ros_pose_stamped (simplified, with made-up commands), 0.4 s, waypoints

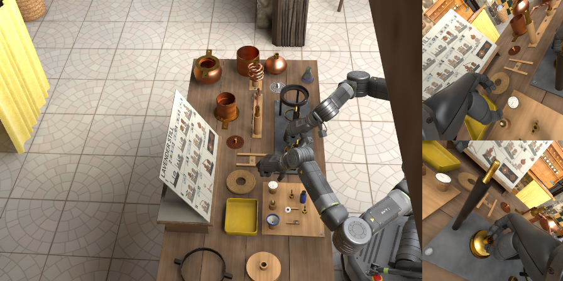R 556 54 59, 3 1 -100, 94 35 4, 14, tips 16 30 124, 24 60 126, 7 57 126, -10 43 56, -22 42 51. L 568 293 139, 3 -1 -100, -99 17 -3, 49, tips 15 -15 124, 24 -79 125, 7 -79 125, -10 -40 66, -22 -40 59. Base. Camera 218 1381 1636, 32 -58 -75, -90 -42 -5
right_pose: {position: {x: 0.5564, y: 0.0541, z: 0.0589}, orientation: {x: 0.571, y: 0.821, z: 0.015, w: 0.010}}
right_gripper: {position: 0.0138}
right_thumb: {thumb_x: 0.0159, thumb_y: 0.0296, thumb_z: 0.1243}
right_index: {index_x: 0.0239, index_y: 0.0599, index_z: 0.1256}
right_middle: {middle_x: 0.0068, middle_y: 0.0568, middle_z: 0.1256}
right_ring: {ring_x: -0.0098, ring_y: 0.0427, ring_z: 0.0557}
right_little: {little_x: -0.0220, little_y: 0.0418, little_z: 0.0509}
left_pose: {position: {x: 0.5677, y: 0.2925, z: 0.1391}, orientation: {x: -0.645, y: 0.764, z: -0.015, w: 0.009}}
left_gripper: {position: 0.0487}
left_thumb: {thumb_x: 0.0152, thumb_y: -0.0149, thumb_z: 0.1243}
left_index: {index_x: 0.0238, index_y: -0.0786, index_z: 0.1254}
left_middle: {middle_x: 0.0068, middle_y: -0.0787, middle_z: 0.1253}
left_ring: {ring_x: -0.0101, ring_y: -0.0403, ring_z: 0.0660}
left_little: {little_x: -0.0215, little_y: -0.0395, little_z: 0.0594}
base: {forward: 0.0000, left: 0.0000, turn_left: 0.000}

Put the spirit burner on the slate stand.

right_pose: {position: {x: 0.5554, y: 0.0544, z: 0.0593}, orientation: {x: 0.571, y: 0.821, z: 0.002, w: 0.022}}
right_gripper: {position: 0.0005}
right_thumb: {thumb_x: 0.0182, thumb_y: 0.0507, thumb_z: 0.1173}
right_index: {index_x: 0.0214, index_y: 0.0468, index_z: 0.1207}
right_middle: {middle_x: 0.0061, middle_y: 0.0486, middle_z: 0.1219}
right_ring: {ring_x: -0.0107, ring_y: 0.0426, ring_z: 0.0557}
right_little: {little_x: -0.0214, little_y: 0.0410, little_z: 0.0515}
left_pose: {position: {x: 0.5678, y: 0.2926, z: 0.1392}, orientation: {x: -0.644, y: 0.764, z: -0.014, w: 0.010}}
left_thumb: {thumb_x: 0.0153, thumb_y: -0.0148, thumb_z: 0.1243}
left_index: {index_x: 0.0238, index_y: -0.0790, index_z: 0.1246}
left_middle: {middle_x: 0.0068, middle_y: -0.0789, middle_z: 0.1254}
left_ring: {ring_x: -0.0102, ring_y: -0.0408, ring_z: 0.0662}
left_little: {little_x: -0.0213, little_y: -0.0396, little_z: 0.0595}
base: {forward: -0.0001, left: 0.0001, turn_left: 0.000}
